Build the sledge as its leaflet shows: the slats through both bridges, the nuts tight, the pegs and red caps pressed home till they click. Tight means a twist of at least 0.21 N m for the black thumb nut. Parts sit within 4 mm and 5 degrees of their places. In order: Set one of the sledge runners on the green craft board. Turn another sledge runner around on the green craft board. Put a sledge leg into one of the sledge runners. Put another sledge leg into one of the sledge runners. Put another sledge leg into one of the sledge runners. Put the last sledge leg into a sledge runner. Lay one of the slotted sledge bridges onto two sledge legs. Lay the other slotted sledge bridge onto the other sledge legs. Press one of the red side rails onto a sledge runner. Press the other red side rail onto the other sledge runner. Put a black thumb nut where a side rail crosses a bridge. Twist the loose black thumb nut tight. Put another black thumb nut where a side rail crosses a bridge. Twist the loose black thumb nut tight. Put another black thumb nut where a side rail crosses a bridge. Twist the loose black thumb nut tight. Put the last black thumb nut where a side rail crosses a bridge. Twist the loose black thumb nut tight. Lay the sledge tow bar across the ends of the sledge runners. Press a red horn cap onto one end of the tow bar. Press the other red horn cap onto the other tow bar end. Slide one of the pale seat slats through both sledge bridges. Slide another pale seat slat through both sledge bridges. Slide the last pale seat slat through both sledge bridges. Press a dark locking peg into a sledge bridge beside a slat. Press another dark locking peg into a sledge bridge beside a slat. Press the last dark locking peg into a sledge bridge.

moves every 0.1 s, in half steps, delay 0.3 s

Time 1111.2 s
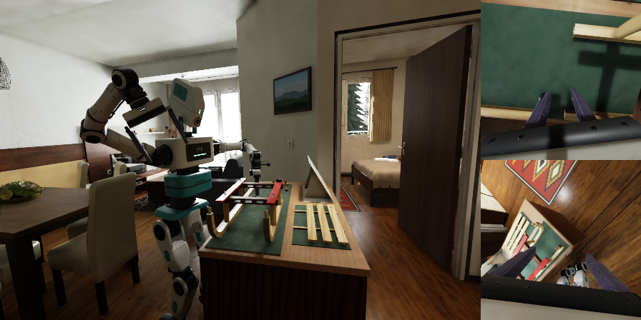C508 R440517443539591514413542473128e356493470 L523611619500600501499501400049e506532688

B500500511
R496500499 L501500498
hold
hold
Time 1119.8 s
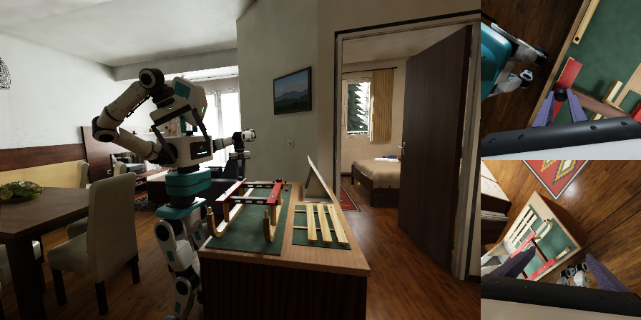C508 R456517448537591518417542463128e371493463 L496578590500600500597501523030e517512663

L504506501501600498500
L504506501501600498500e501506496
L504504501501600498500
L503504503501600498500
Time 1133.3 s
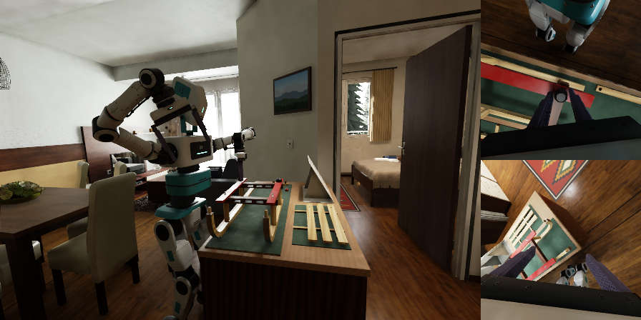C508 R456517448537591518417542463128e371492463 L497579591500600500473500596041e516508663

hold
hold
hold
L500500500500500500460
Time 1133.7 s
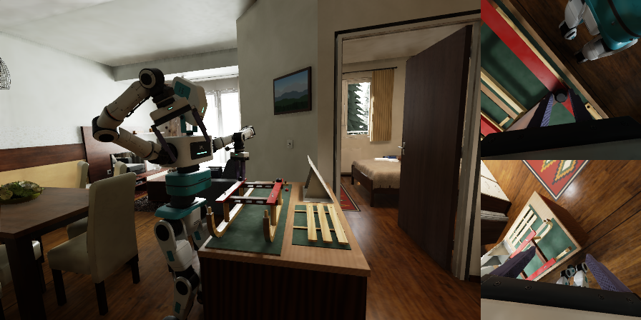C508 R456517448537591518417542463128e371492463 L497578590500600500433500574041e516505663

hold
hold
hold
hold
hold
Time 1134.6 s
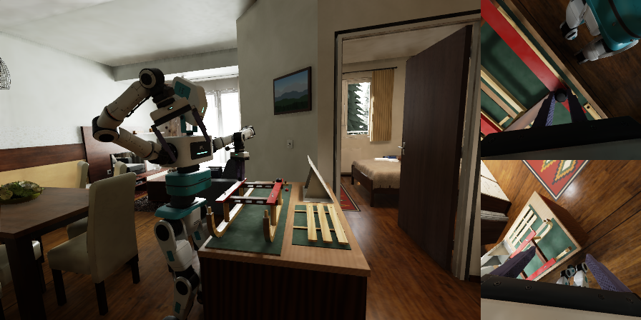C508 R456517448537591518417542463128e371492463 L497578591500600500433500574030e516506663

L500500500500602500500
L500500500500608500500
L500500500500610500500e503508499
L500500500500610500500
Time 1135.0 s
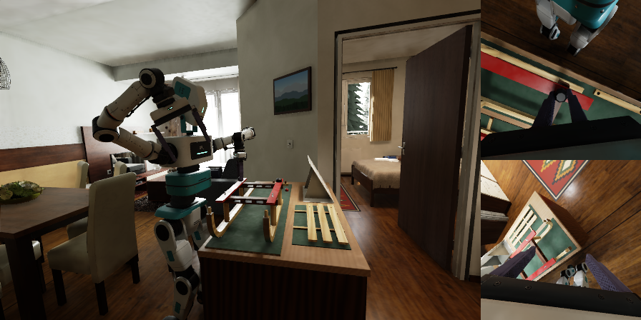C508 R456516448537591518417542463128e371492463 L497578591500600500481500598030e516508663

L500500500500608500500
L500500500500608500500
L500500500500608500500e502508501
L500500500499608502500
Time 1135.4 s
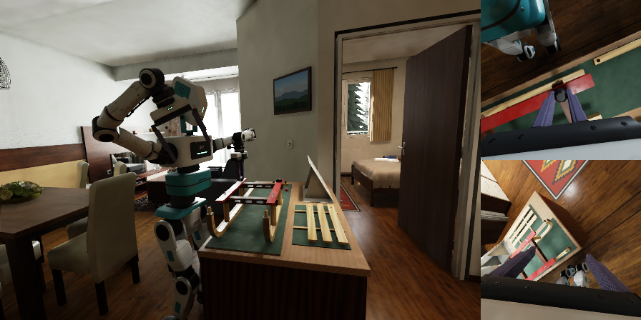C508 R456517448537591518417542463128e371492463 L497578591500600500560500580030e517510663

L501500498499610502500
L500500500500610500500
L498500499500608500500e503508499
L498500499499608502500
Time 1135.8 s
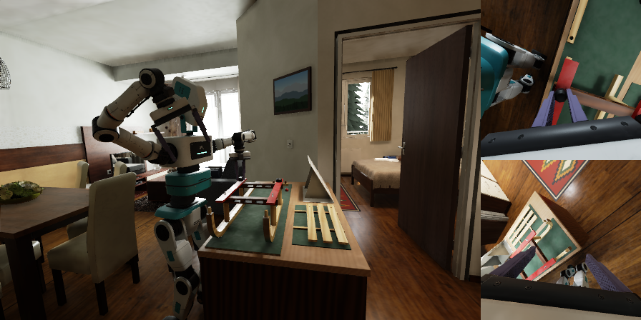C508 R456517448537591518417542463128e371493463 L497578591500600500600500510030e518513663

L498500499499610502500
L498500499499610502500e501508498
L498500499499608502500
L498500499499608502500
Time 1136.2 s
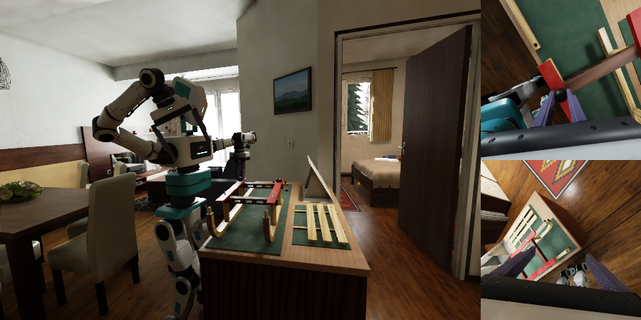C508 R456516448537591518417542463128e371492463 L497579591500600500574500433030e518516662

L498500499499608502500
L498500499499608502500e501508498
L498500499501610503500
L500500500501610503500
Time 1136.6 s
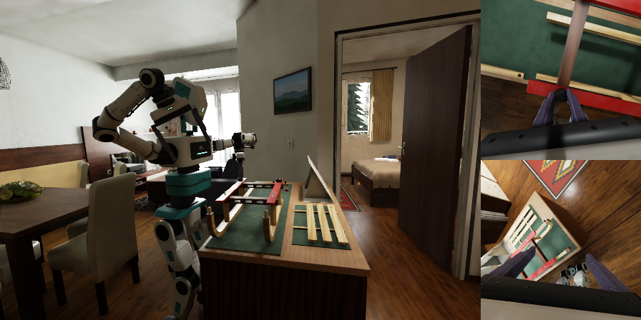C508 R456516448537591518417542463128e371493463 L497579591500600500500500400030e519518662

L500498500500608500500e501506498
L498498499500608500500
L500498500500602500500
L500498500500586500500
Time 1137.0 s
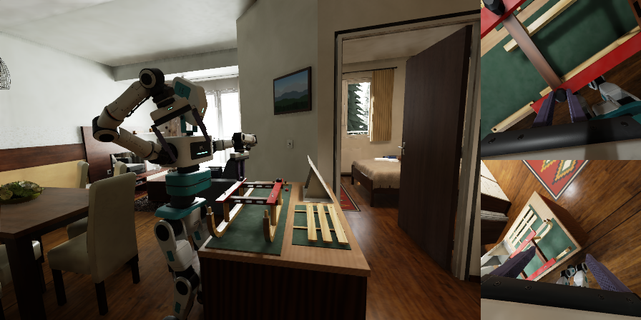C508 R456517448537591518417542463128e371492463 L497579590500600500419500441030e519521662

L500498500500560500500
L500498500500530500500
hold
hold
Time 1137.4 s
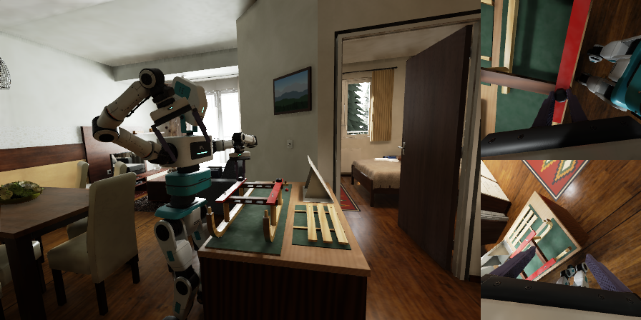C508 R456517448537591518417542463128e371492463 L497579590500600500400500497030e519523661

hold
hold
hold
L500496500
hold
hold
L500496500500500500511
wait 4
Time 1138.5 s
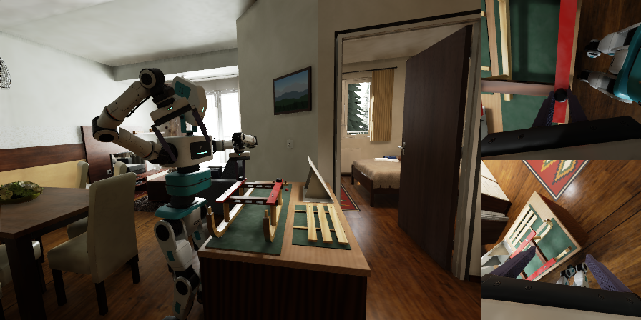C508 R456517448537591518417542463128e371492463 L497579590500600500400500504030e519523661

hold
L500502500502490501500
L500500500502464501500e500488500
L500500500500436500500
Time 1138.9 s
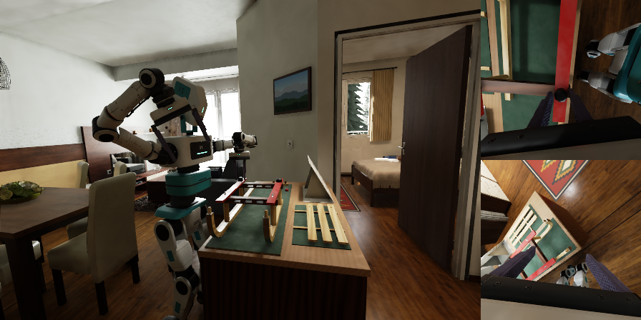C508 R456517448537591518417542463128e371492463 L497578590500600500400500504041e519523661

L500500500500412500500
L500500500500398500500
L500500500500392500500
L499500502500390500500e497488503
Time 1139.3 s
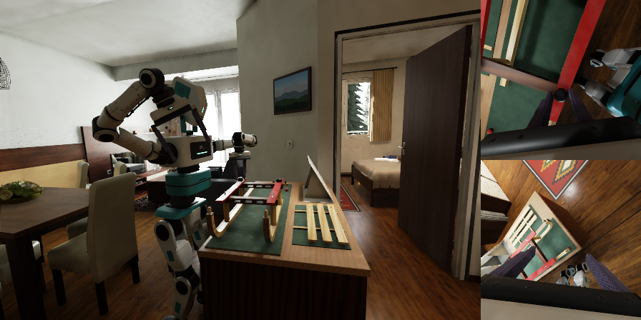C508 R456517448537591518417542463128e371492463 L497578590500600500405500469041e519521661

L499500502500390500500
L500500500500392500500
L500500500500392500500e497486501
L501500498500392500500
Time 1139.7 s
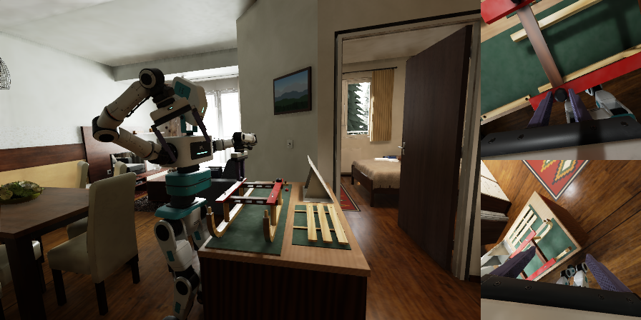C508 R456517448537591518417542463128e371493463 L497578591500600500458500409041e519520662

L500500500500392500500
L498500499500392500500
L500500500500390500500e497486503
L500500500500390500500
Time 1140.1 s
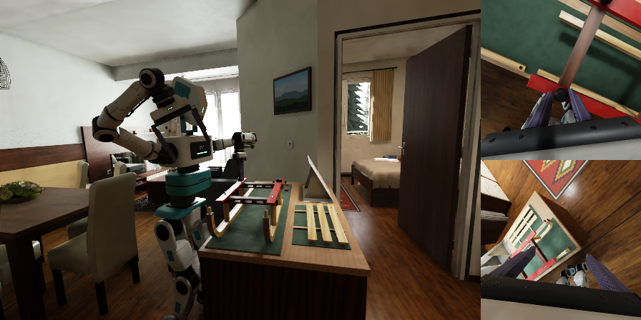C508 R456517448537591518417542463128e371492463 L497578590500600500539500408041e519517662

L500498500500392500500
L500500500500392500500
L500500500500392500500e496484501
L500500500500392500500
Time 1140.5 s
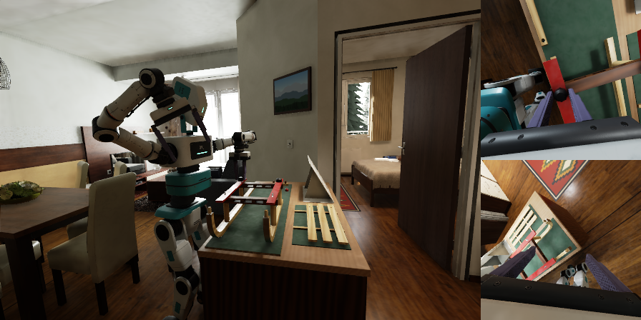C508 R456517448537591518417542463128e371492463 L497578591500600500594500467041e518515662

L500500500501392498500
L500500500500392500500
L500500500500390500500e496486501
L500500500500390500500
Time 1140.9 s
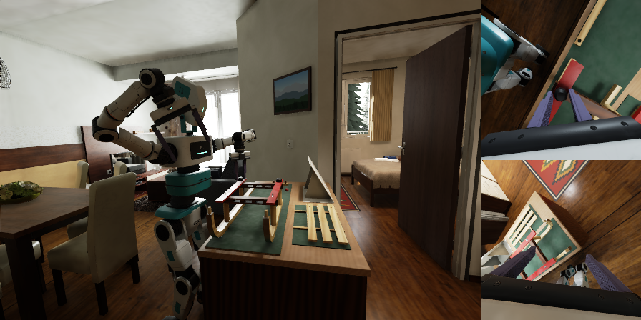C508 R456516448537591518417542463128e371492463 L497578591500600500583500556041e517512663

L498500499500392500500
L500500500502392501500
L500500500502392501500e496480499
L500500500500398500500
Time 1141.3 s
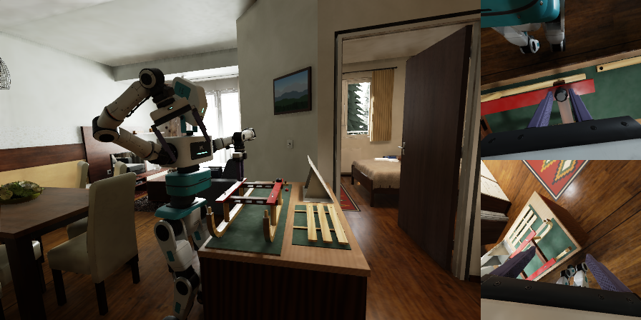C508 R456516448537591518417542463128e371493463 L497578590500600500524500597041e517510663

L500500500501416498500
L500500500500440500500
L500500500500470500500
hold
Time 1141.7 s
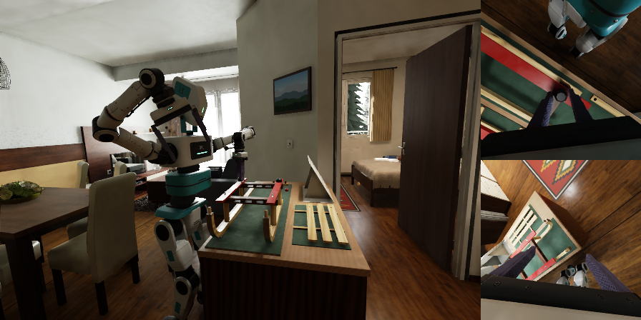C508 R456517448537591518417542463128e371492463 L497578591500600500443500582041e516506663

hold
hold
hold
hold
L500502500
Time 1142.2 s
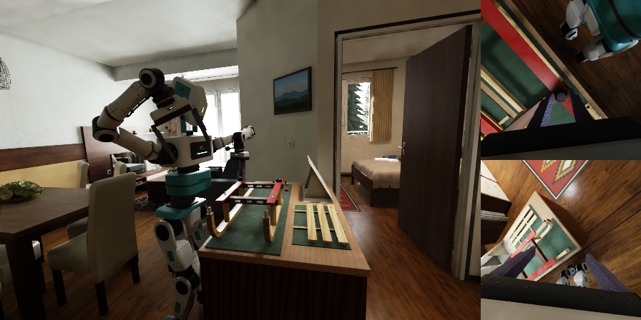C508 R456516448537591518417542463128e371492463 L497578591500600500432500574041e516506663

hold
hold
hold
L500500500500500500460
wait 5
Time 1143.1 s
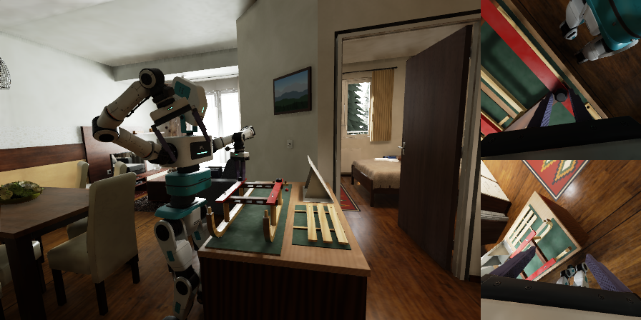C508 R456516448537591518417542463128e371492463 L497578591500600500433500574041e516506663

L500500500500510500500
L500500500500536500500
L500500500500564500500
L500500500500588500500
